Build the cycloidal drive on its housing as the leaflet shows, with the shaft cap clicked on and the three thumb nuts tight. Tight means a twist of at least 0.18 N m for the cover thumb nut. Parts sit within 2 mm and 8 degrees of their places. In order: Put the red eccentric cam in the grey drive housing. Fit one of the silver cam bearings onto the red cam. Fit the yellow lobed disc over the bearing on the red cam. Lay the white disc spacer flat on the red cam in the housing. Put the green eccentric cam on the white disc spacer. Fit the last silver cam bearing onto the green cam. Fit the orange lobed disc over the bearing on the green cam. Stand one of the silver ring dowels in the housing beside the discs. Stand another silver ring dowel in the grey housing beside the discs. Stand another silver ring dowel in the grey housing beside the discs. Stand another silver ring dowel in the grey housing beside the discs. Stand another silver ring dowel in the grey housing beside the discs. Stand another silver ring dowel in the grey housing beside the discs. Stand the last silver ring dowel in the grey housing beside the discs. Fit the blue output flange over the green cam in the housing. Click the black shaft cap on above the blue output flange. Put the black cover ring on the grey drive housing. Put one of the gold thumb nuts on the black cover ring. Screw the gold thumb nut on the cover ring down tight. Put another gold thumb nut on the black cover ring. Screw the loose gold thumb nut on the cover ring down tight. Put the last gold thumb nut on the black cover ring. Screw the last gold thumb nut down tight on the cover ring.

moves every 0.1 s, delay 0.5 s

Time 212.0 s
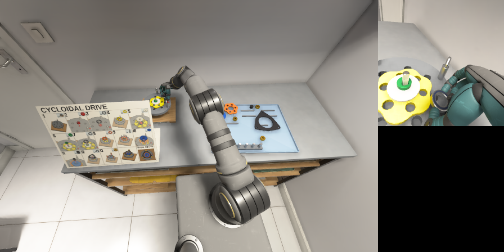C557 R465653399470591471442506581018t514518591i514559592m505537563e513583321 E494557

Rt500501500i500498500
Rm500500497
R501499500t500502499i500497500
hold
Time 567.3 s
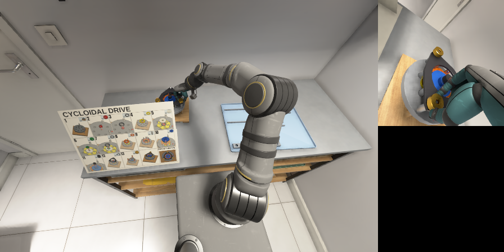C557 R492641381500600500411500545009t508524604i513553605m505537556e546561307 E494557

R501499499500513500500
R501499499501518500500t512533484
R501499500500520500500
R501499500500520500500
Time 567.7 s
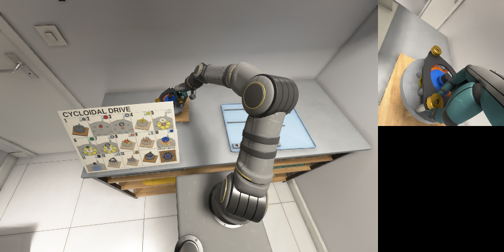C557 R492641381500600500412500547010t509523604i513553605m505538553e545561307 E494557

R501499499500520500500
R501499499500514500500
hold
hold
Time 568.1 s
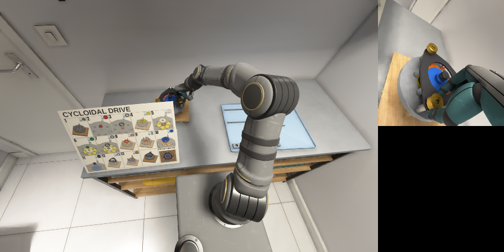C557 R492641381500600500419500558010t509523604i513553605m505538553e544559305 E494557

hold
hold
Rt507518495i502483494
Rt500499500i500499500
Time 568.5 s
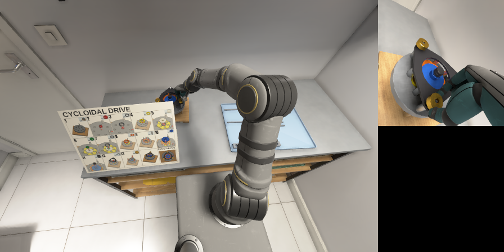C557 R492641381500600500432500573010t509524604i513554605m505538553e540556302 E494557

Ri500501500
Rt501499500i501501500
Rt501499500i500501500
Rt501498500i500502500
Rt502493500i500506500m500499503
Rt503495500i500507499m500499506
Ri500504500m500499506
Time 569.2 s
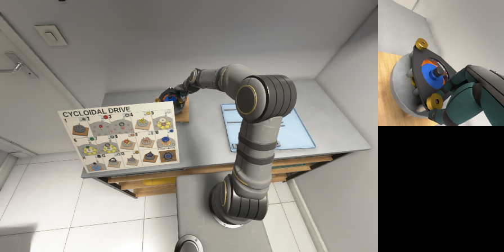C557 R492641381500600500433500574013t508522604i513556605m505538553e539556301 E494557

Rt503499501i500501500m500500505
Rm500500504
Ri500499500
Rt500501500
hold
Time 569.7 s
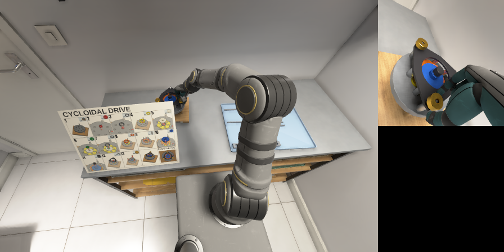C557 R492641381500600500433500574020t510517604i513561605m505537556e539556301 E494557

hold
R500492500
R502485500500501500500
R512480502500505500500
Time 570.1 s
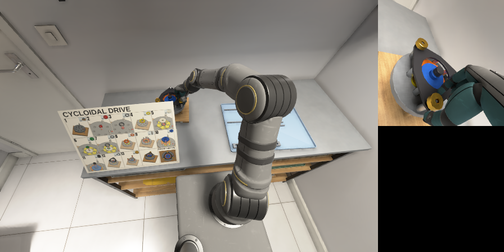C557 R492641381500600500433500574021t513516605i513562605m505536562e539556301 E494557

R525482504500510500500
R541490506500516500500
R553500507500520500500
R560508507500523500500
R563511508500524500500
R563512508500525500500
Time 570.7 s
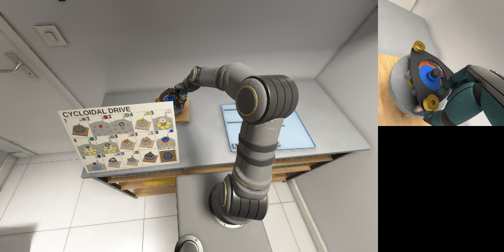C557 R492638381500600500434500575021t512517605i513562605m505536562e539554299 E494557

R563512508500525500500
R563512508500525499500
R563513508500525499500
R563513508500524499500
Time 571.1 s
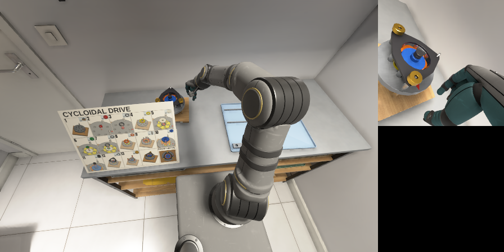C557 R507636383500600500449500586021t512517605i513562605m505536562e540552295 E494557

R563513508500524500500
R563512508500524500500
R563512509500525499500
R563512508500525499500
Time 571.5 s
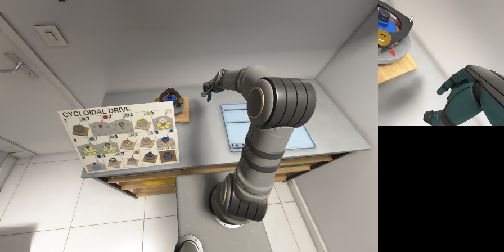C557 R527640386499600500475500597021t512517605i513562605m505536562e542552295 E494557

R563512509500525499500
R563512508500524499500
R563513508500524499500
R562512508501524499500
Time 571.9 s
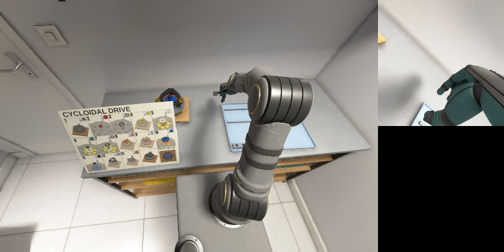C557 R547644388499600500502500600021t512517605i513562605m505536562e543553297 E494557

R562512508501525499500
R562512508501525500500
R562512508500525500500
R563512509500525500500
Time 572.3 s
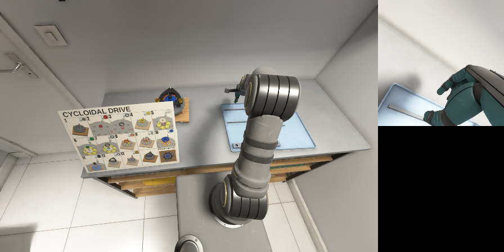C557 R568648391500600500530500596021t512517605i513562605m505536562e543557303 E494557

R562512509500524499500
R558512508500523499500
R554511507500521499500
R547510506500518499500
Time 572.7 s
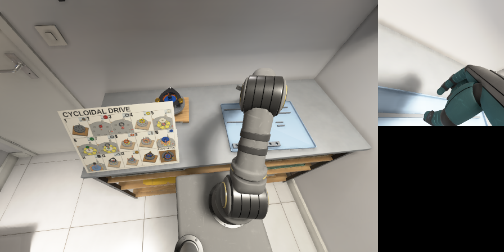C557 R588652393500600500554500584021t512517605i513562605m505536562e544564311 E494557

R538508505501515499500
R528506504501511499500
R519504502501508500500
hold
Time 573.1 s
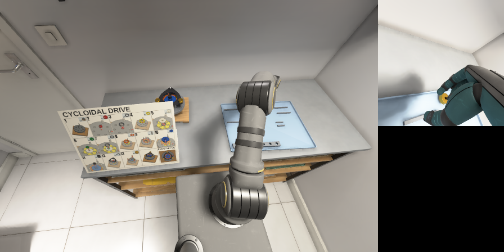C557 R608656396499600500575501566021t512517605i513562605m505536562e547576320 E494557

R505501500500502500500
R502500500
hold
hold
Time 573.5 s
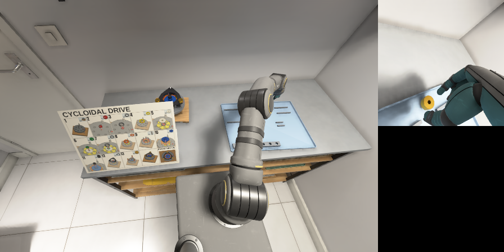C557 R621659397500600500586500551021t512517605i513562605m505536562e552587325 E494557

hold
R500504501500502500500
R500509501500504500500
R500515502500506500500
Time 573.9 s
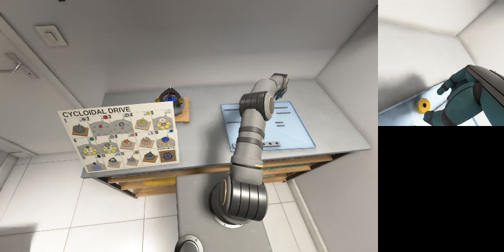C557 R624660398500600500588500548021t512517605i513562605m505536562e554590325 E494557

R499517501500505499500
R500517501
R500515500
R500511500501501500500
R500508500
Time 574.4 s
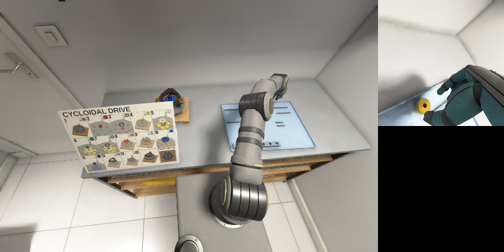C557 R624661398500600500589500546021t512517605i513562605m505536562e554591326 E494557

hold
R500502500500500500500
hold
R500500500
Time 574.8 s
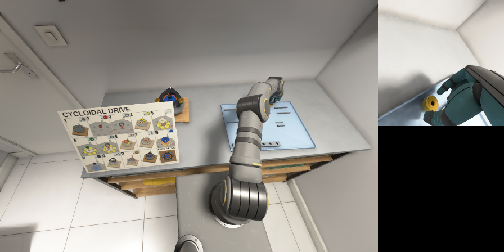C557 R624666398501600500591499542021t512517605i513562605m505536562e554596327 E494557

hold
hold
Rt500505500i500495500
hold
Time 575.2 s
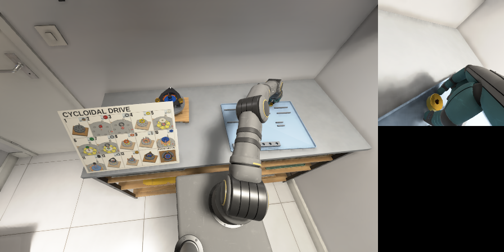C557 R624669398500600500591499542021t512517605i513562605m505536562e554597327 E494557

Rt500505500i500495500
Rt500505500i500495500
Rt500505500i500495500
Rt500501500i500499500
Rt501506498i501494498
Rt501512496i501488496m500500497
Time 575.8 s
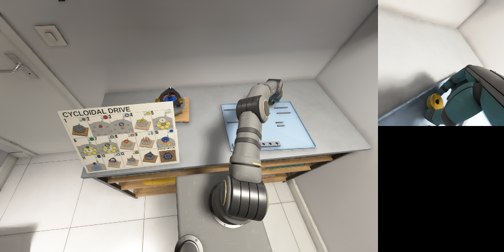C557 R624669398501600500591499542015t513520605i513558605m505536562e554597327 E494557

Rt502516495i502484495
hold
Rt501516495m500500497
Ri503485495
R500499500m500500497
